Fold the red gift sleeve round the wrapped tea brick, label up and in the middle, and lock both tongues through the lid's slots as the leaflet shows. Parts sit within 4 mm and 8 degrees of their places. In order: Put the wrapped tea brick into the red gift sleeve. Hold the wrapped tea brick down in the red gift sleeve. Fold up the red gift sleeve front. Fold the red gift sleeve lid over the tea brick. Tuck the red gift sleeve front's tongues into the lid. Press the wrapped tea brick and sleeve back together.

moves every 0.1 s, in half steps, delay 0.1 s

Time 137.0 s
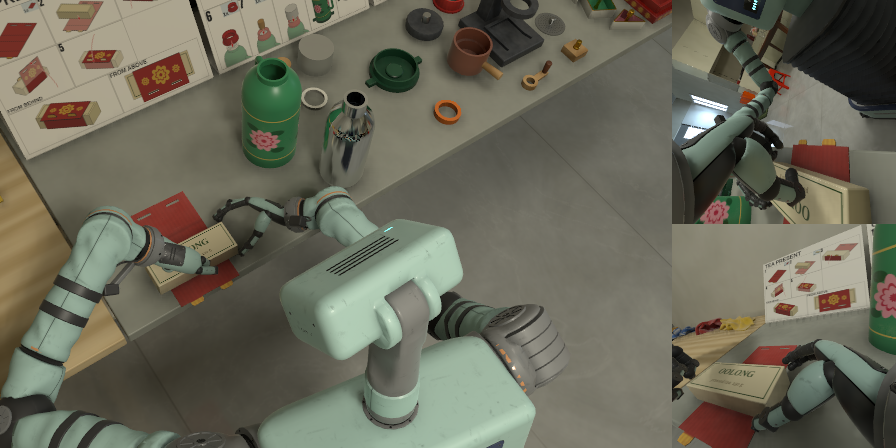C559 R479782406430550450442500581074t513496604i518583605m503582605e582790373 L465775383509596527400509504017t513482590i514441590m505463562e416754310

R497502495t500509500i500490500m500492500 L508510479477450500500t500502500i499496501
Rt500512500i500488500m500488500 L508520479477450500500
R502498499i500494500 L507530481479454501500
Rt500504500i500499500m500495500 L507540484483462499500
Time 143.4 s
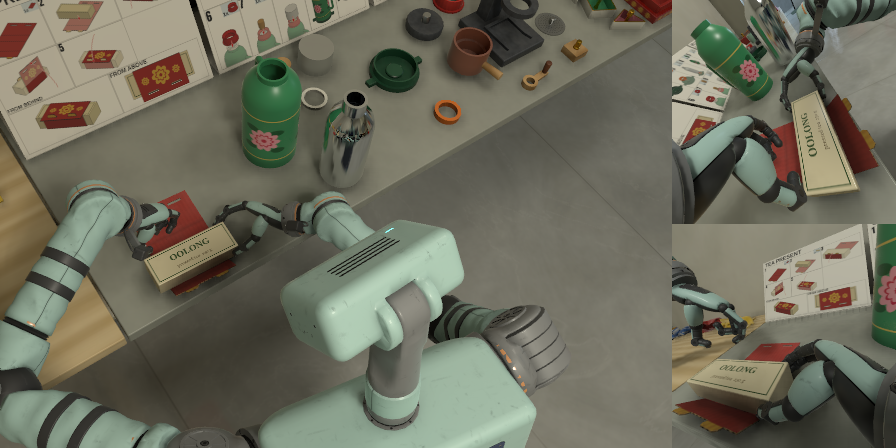C559 R479784406429550450442499582054t514506605i518572605m504573605e581791372 L448774398503599484452487413025t513487590i514435592m506463561e414739316

L464520569499460514500
L474528561500472512500
L486536551501486509500
L495538538500494504500
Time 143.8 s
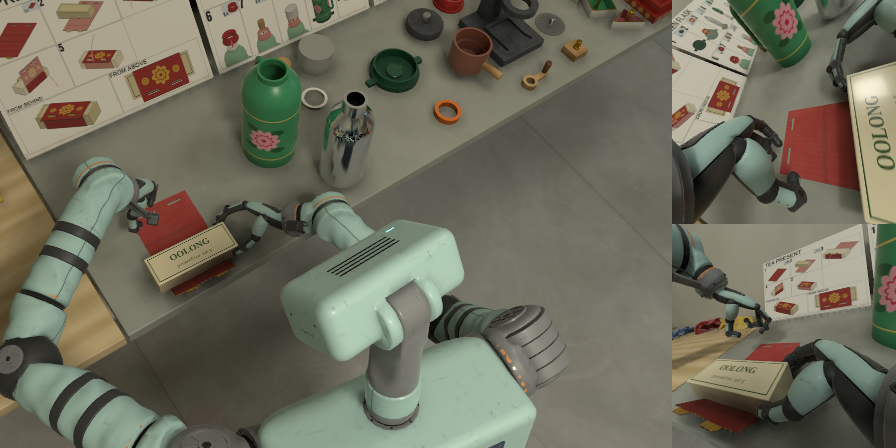C559 R479784406429550450442499582054t514506605i518572605m504573605e581791372 L440779412498598482480482404026t513487590i514435592m506463562e419739327

L499534529501498502500
L501524521
L503514512
L503506505
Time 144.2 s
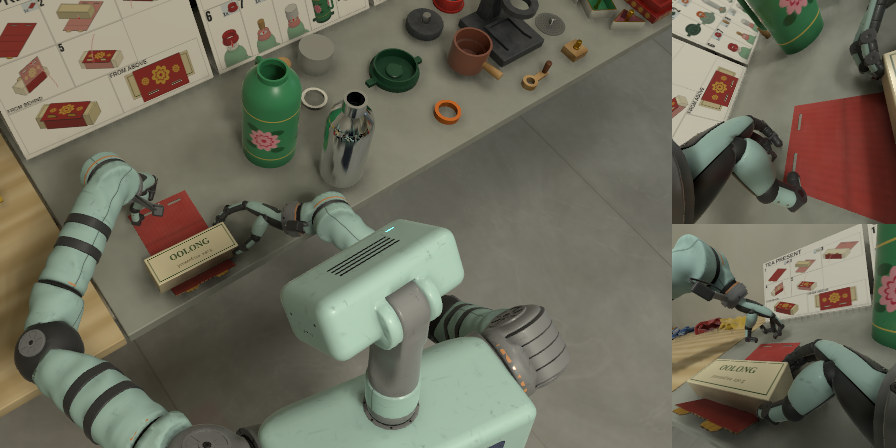C559 R479784406429550450442499582054t514506605i518572605m504573605e581791372 L439787420497598482483482403026t513487590i514435592m506463562e424743333

hold
Rt496522497
L502498499
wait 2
L504504502500502500500
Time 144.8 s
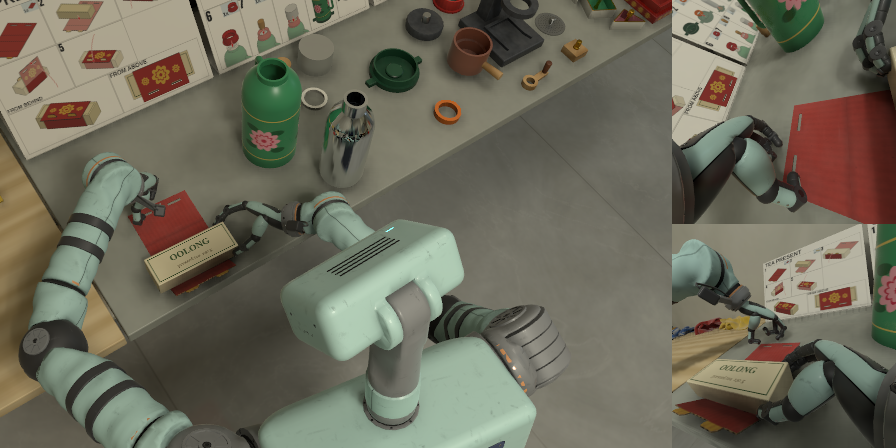C559 R479784406429550450442499582054t514506605i518572605m504573605e581791372 L439788420497598482483482403026t513487590i514435592m506463562e424743333

L506510506501504502500
L505510501501504502500
L503504498
L505500492
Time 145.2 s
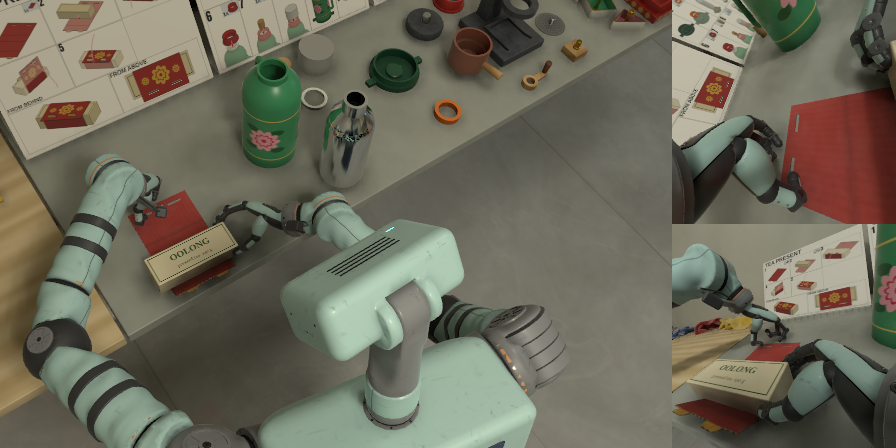C559 R479784406429550450442499582054t514506605i518572605m504573605e581791372 L440790421496598483481482403026t513487590i514435591m506463562e425744334

L505500490i499499500
L506498491
L506498494
L506496494
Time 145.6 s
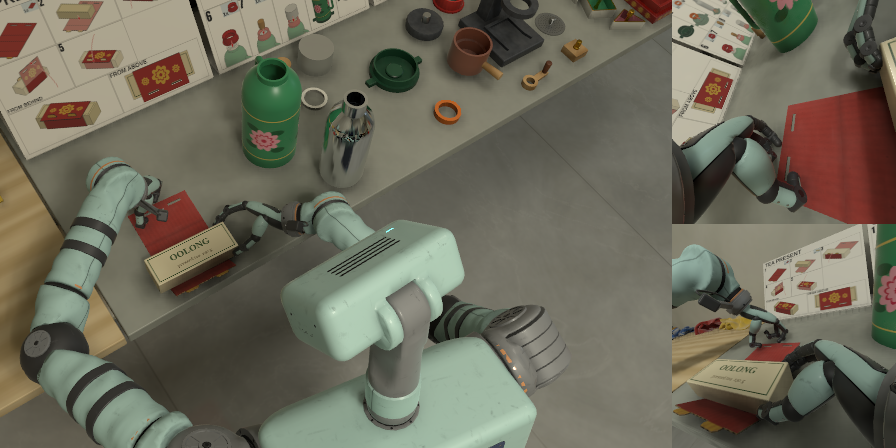C559 R479784406429550450442499582054t514506605i518572605m504573605e581791372 L440790420496598483481483403026t513487590i513434591m506463562e424744332

L506492494
L505488497
L505484497i500502500
L507476496i500503500
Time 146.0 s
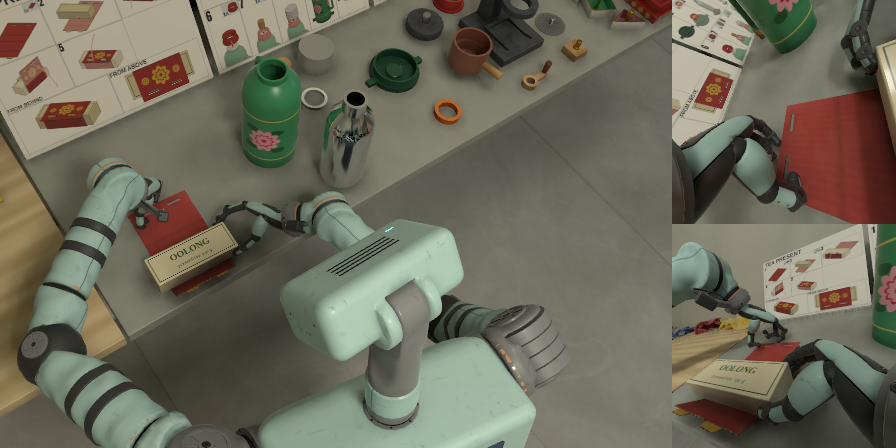C559 R479784406429550450442499582054t514506605i518572605m504573605e581791372 L440789419496598483481483403027t513487590i513432592m506463562e424744332

L506468494
L509462492i501504499
L512460488i501504499
L516456483i501505499
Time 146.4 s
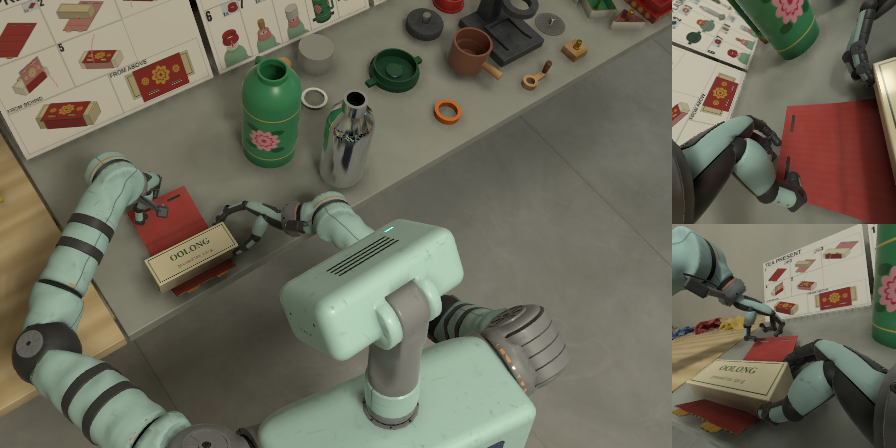C559 R479784406429550450442499582054t513506605i518572605m504573605e581791372 L441783418496598483482483403027t513487590i513432592m506463562e423741331

L515456479
L517464478
L513474483
L501490502497502499500
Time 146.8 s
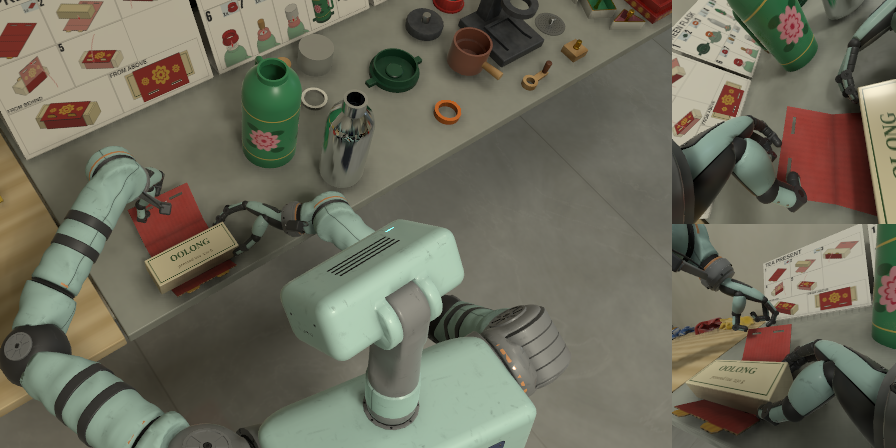C559 R479784406429550450442499582054t513506605i518572605m504573605e581791372 L444775414496599483481483403026t513487590i513435591m506463562e420737329

L487508522496500500500
L479530531494500501500
L479544531492500502500i500499500
L487550522492500502500i500498500
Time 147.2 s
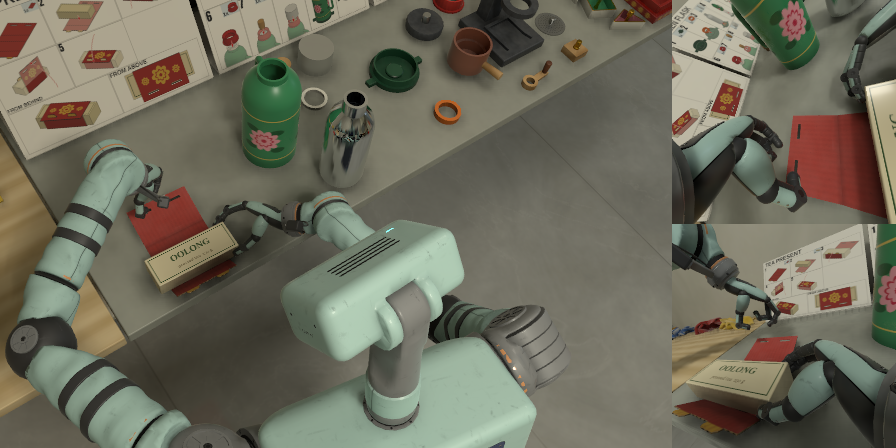C559 R479784406429550450442499582054t513506605i518572605m504573605e581791372 L442777418496598480481480404025t513487590i514437591m506463562e423737333

L494550513492500502500
L498538504
L502520499
L502508496
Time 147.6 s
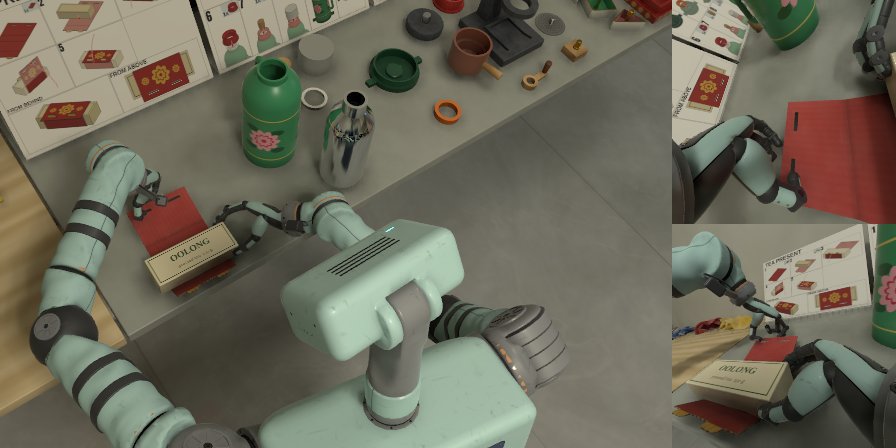C559 R479784406429550450442499582054t513506605i518572605m504573605e581791372 L439787421495597474481474405026t513487590i514435591m506463562e427741338

hold
hold
hold
L506496491
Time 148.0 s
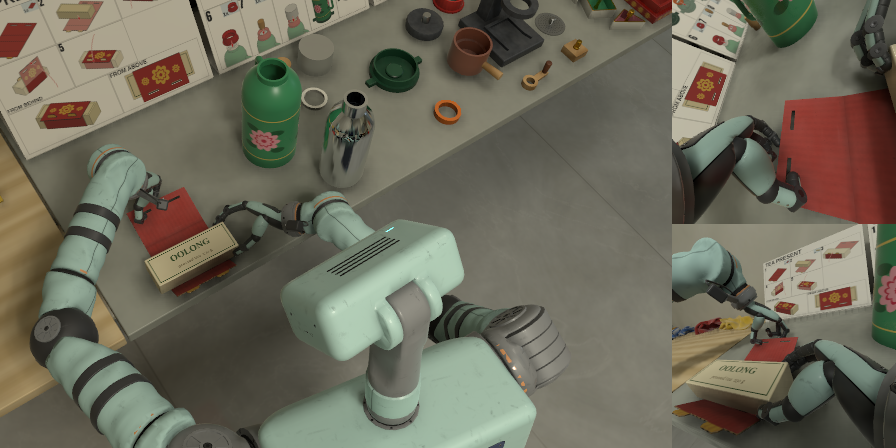C559 R479784406429550450442499582054t513506605i518572605m504573605e581791372 L439789421495597475481474405026t513487590i514435591m506463562e427742337

L510496482500498500500
L511496479
L512492481
L511482484
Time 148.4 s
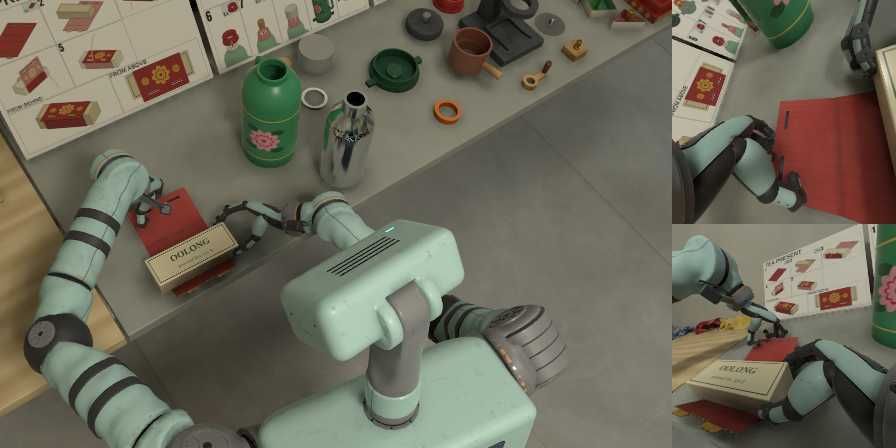C559 R479784406429550450442499582054t513506605i518572605m504573605e581791372 L441788417495597475482474405026t513487590i514435591m506463562e425742334

L511472487
L511464487
L513456483i500501500
L515452479
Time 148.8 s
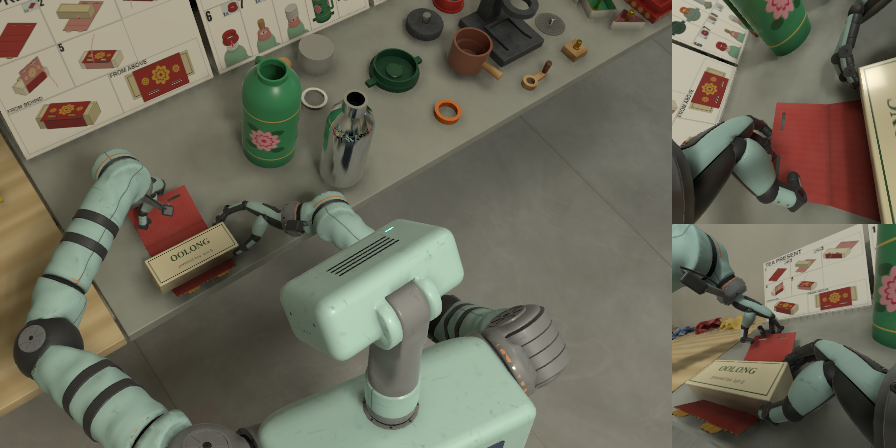C559 R479784406429550450442500582054t513506605i518572605m504573605e581791372 L443783415495597475483474405026t513487590i513433592m506463562e423740333

L519452474m499500500
L526452466
L532452457i500503499m499500501
L534460451
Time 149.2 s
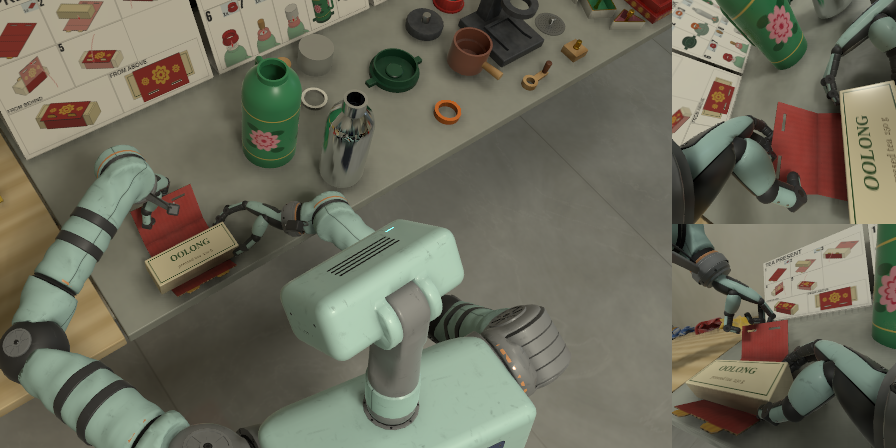C559 R479784406429550450442499582054t513506605i518572605m504573605e581791372 L447773409495597475482475405026t513487590i513433592m505463562e420734329

L534470449
L536480448
L538490447m501500500
L534500449
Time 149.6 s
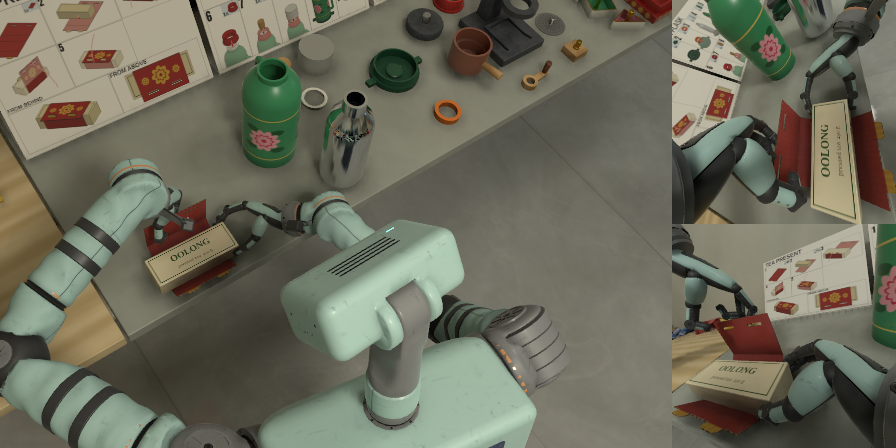C559 R479784406429550450442499582054t513506605i518572605m504573605e581791372 L454767398495597475482475405026t513487590i513435591m504463563e416730324

L533508454
L531514458
Rt497517499i500488500m500495500 L527522460
Rt499506500i500496500m500498500 L520524471
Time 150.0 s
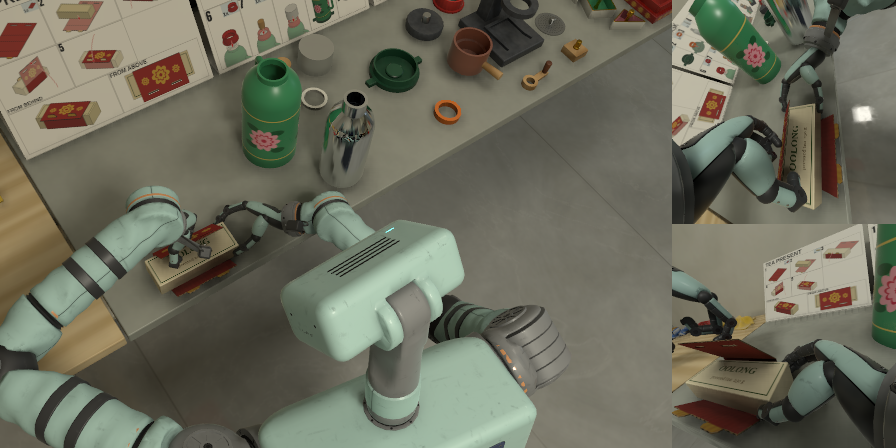C559 R479784406429550450442499582054t513506605i518572605m504573605e581791372 L462769387495597475482475405025t513487590i513435591m505463563e413730318

Rt500499500i500501500m500501500 L515522482i500499500
R502502499t500499500m500501500 L509518488
Rt499499500i499502500m500502500 L506512491
R504496495501502502500t499498500i500502500m500503500
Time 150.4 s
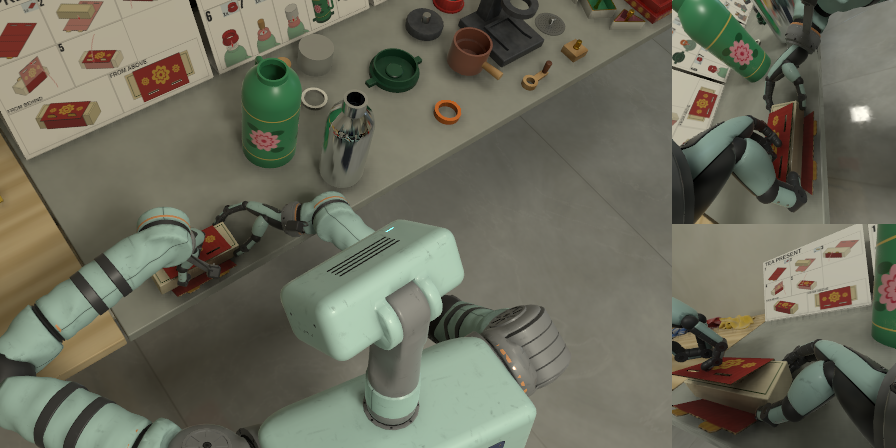C559 R479784406429550450442500582058t514504605i518574605m504574605e582791372 L465774383495597475482474405026t513487590i513435591m505463563e413732317

R507496493504504502500t499495500i500506500m500506500e512502500
R510500489508502505500t499490500i500510500m500510500e522502501
R509504488510500508500t500487498i500514498m499514499e521504496 L502498499
R504504488509500506500t500485495i500515495m499516496e514506492
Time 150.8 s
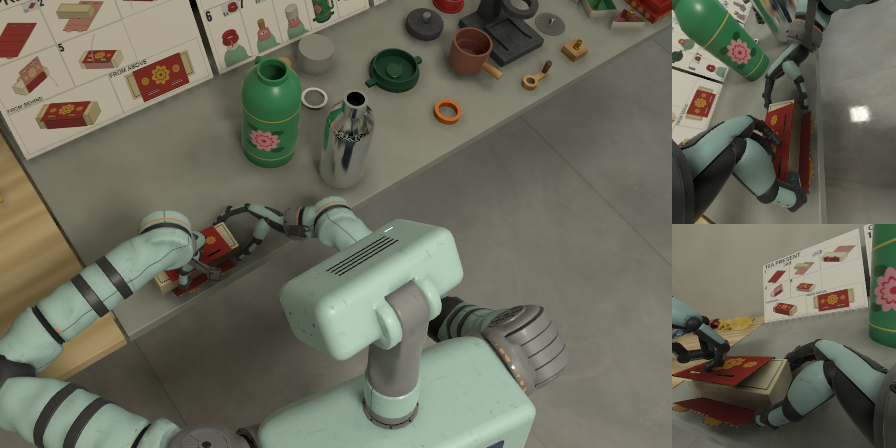C559 R480785405427550453444496582069t513498605i518580605m504580605e584792371 L465775383495597475482474405026t513487590i513434591m505463563e413732317

R499502487508500505500
R492500486
R484498486501500502500m500502499
R486498488 Li500500501
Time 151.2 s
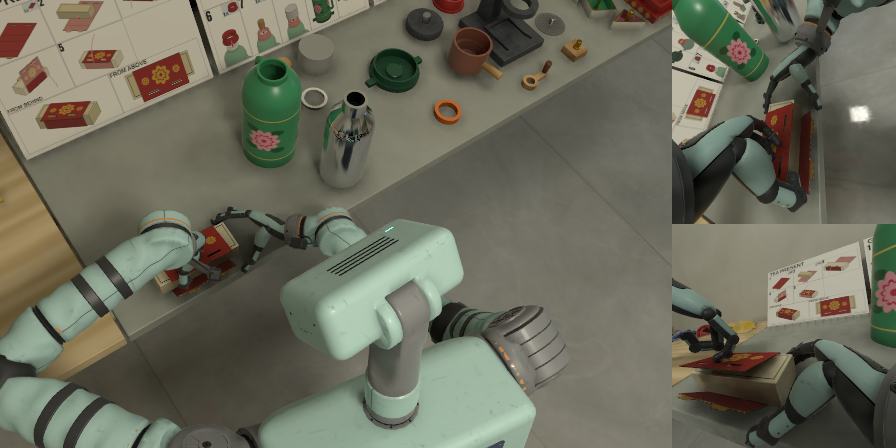C559 R479786402426550456444490582081t513484600i518594601m503595602e586793369 L465775383495597475482474405026t513487590i513434591m505463563e413732317

R489496490t500498499i500499501m500498502e495494508
R492496495499500498500t500504502i500493504m500492503e498492513
R497496499496500498500t500509504i499490505m500488503 Li500499500
R498494504493500497500t500511505i500498501m500488502
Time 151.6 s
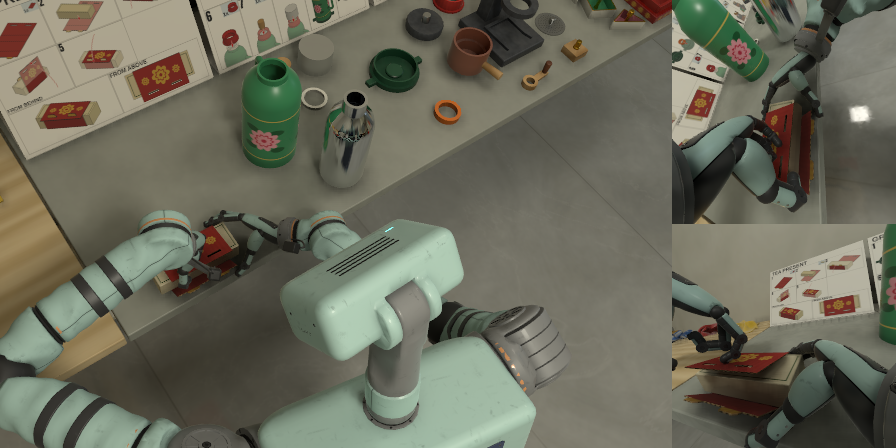C559 R476786401426550455444490582081t513483600i518594602m503593603e584792369 L465775383495597475482474405026t513487590i513435592m505463563e413732317

R497494507492500495500t500510503i499502498m500491501
R495496508492500495500t500496498m500489500
R495494508493500497500t500496499i499500500m500499500
R496494505496500498500t500507502i500492503m500499500
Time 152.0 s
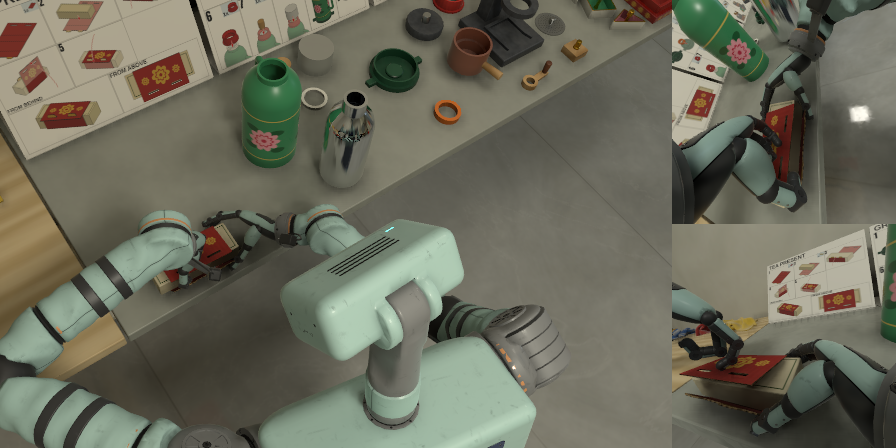C559 R475785402427550453444496583081t512492604i518592602m503580605e582791372 L465775383495597475482474405026t513487590i513434591m505463563e413732317

R499496503499500498500t501526504i500482505m500496500 Li499500500
Rt502542502i500474505m500489500
Rt502538499i499478503m500489500
Rt501533495i499477500m500480497
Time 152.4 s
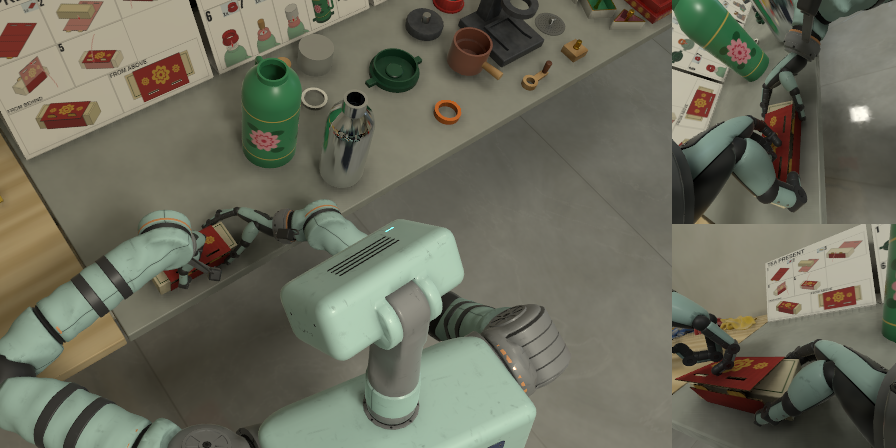C559 R475785403428550452443498582059t513506606i517577606m503577605e582790373 L465775383495597475482474405026t513487590i513434591m505463563e413732317

hold
hold
R501498497m501482497 L502504496
L504512495i500501500
L506514494
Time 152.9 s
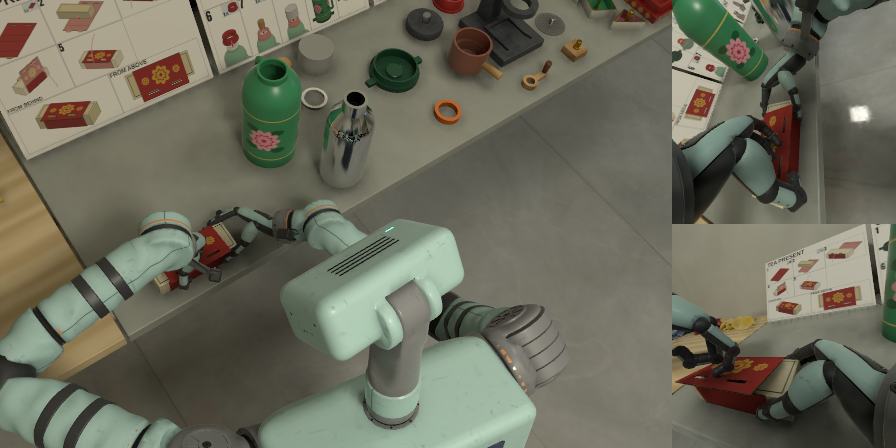C559 R475785403428550452444498583057t513506606i517575607m503576606e581790373 L465776383495597475482474405026t513487590i513434591m505463563e413732317

L504512495
L502512496
L502510496
L503506498
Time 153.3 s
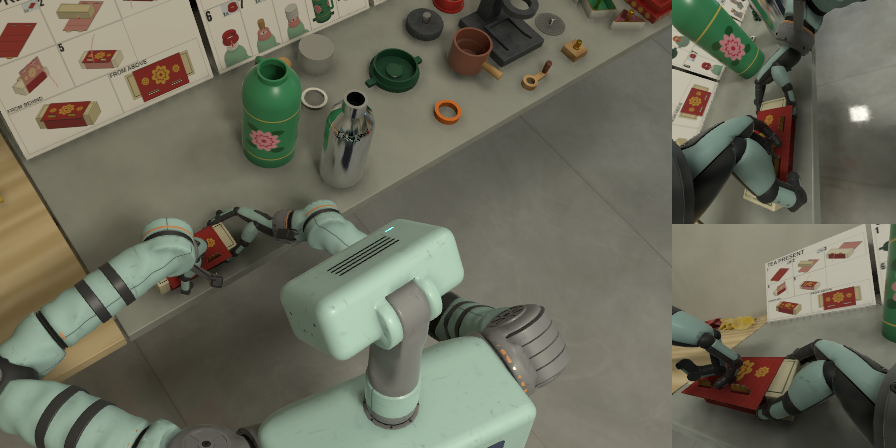C559 R475785403428550452444498583057t513506606i517575607m504576606e581790373 L466779382495597475482475405025t513487590i513435591m505463563e413735316

L503506498
Li499499501
L502504496i499498502
hold
Li499497502
Rt500525497i500485500m500487498
Rt500509500i500495500m500495499 L502500496i499497502
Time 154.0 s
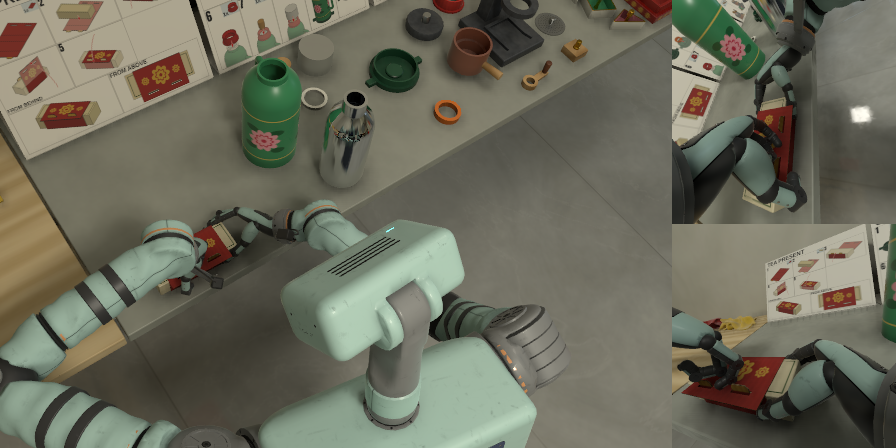C559 R475785403428550452444498583057t513506606i517575607m504576606e581790373 L466779382495597476482475405025t513487590i513436590m505463563e413735316

Rt500499500i500501500m500501500 L502494496i499497503
Ri500502500 L501482497i499497502
R504496500t500499500m500502500 L501468497i499497502
R517488508t500499500i500502500m500502500 L496454493502500499500i500500499
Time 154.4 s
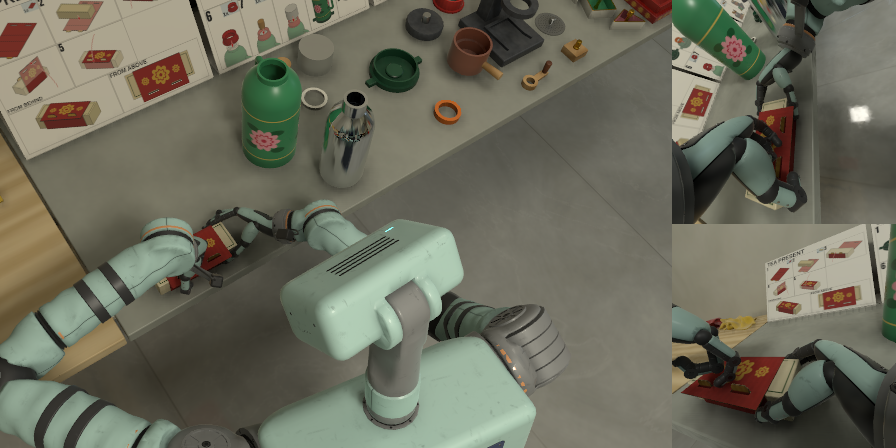C559 R475785403428550452444498583062t513503606i518578607m504577605e581790373 L466777382495597475482475405027t513487590i513433593m505463563e413734316

R532478518499500498500t500494499i500506499m500507500 L487444489504500500500i500502499
R543458513500500496500t500489498i500509498m500510500 L478444483509500499500
R548438501502500492500 L472448477512500497500i500501499
R543426486505500490500i500504499 L468450475512500497500
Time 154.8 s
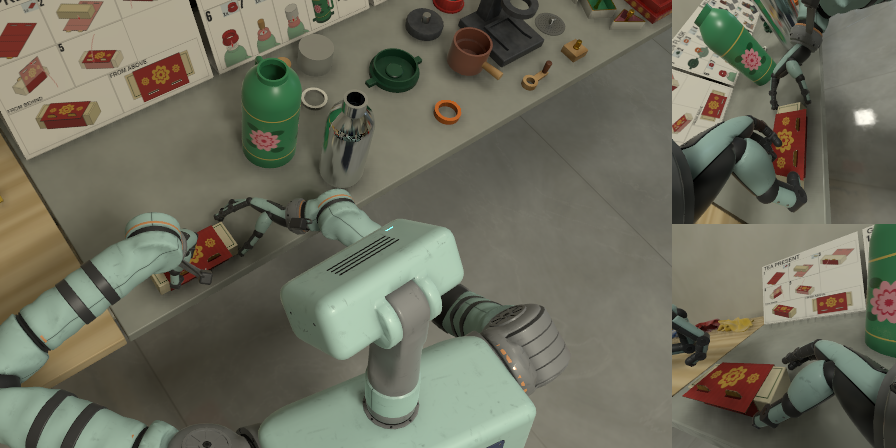C559 R482779406429552452444500583076t513496605i518585605m504585606e586789376 L462766379496598480482480404026t513487590i513434592m505463563e410727312

R535422476507500489500t500497499 L468452475512500497500
R528430476505498490500 L472458477511500498500
R521442480506498491500t500499500 L478466483509500499500
R515460486t500499500 L487478489e496498479
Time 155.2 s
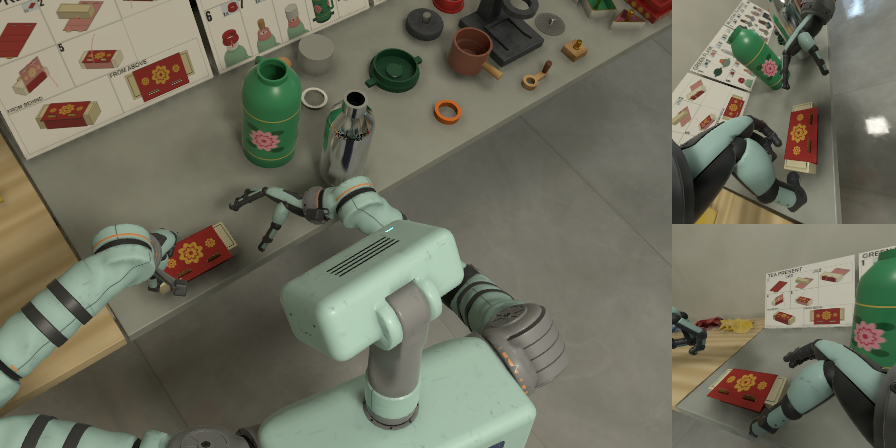C559 R489764402433559455444500583081t513492604i518588605m504588605e589783384 L455757374498599489482489402026t513487590i513434591m505463563e407721299

R511476491502500496500 L493486493502500499500
R507486496 L498492497
hold
hold
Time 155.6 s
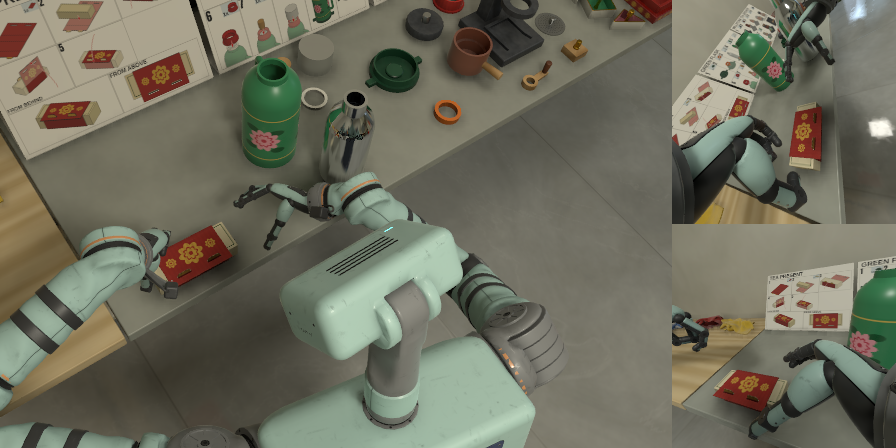C559 R491760400435562456444500583081t513491604i518587605m504588605e590780389 L453755374499600491481491402026t513487590i513434591m505463563e407720295

hold
hold
hold
hold
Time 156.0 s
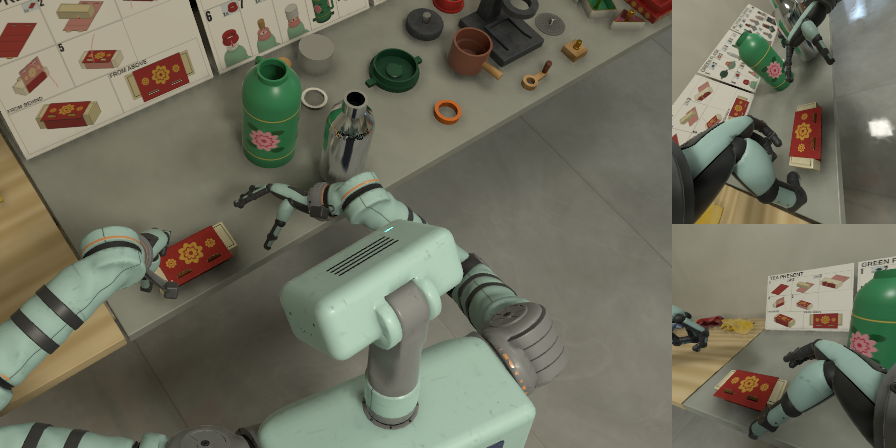C559 R491760400435562456444500583081t513491604i518587605m504588605e590779389 L453755373498600491482491402026t513487590i513434591m505463563e407719295

hold
hold
hold
hold
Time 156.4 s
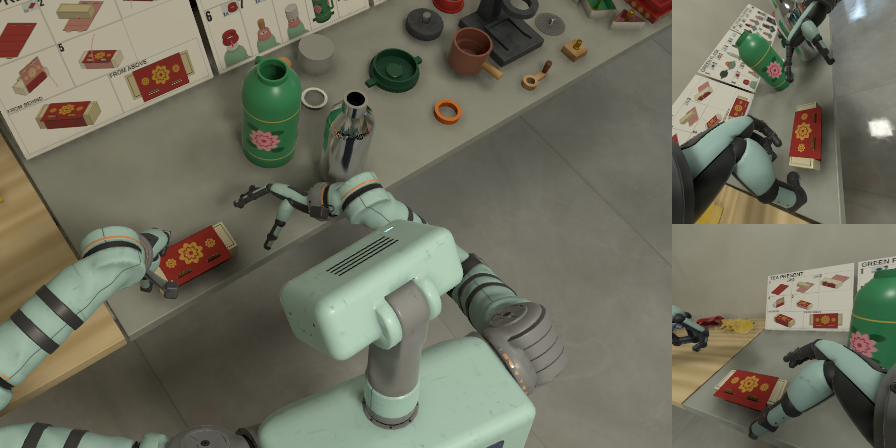C559 R491760400435562456444500583081t513491604i518587605m504588605e590779389 L453755373498600491482491402026t513487590i513434591m505463563e407719295

done
